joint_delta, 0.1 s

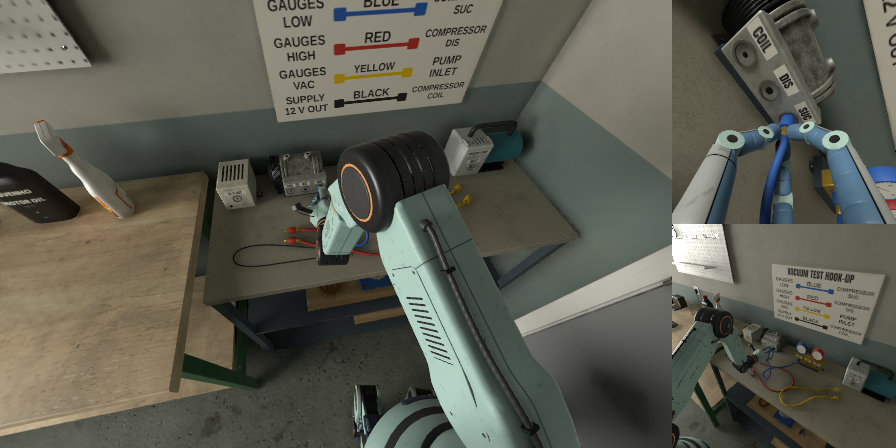R joints -31 50 110 22 -64 51, 589 290 51, 94 20 -27, 31 -82 48, 7, tips 0 -12 146, 10 6 145, -10 4 145. Torso joints 278. Base. Camera 43 214 668, 58 3 -82, 6 -100 0

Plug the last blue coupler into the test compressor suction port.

R500500499502500501493t500515492i483490490m518492489
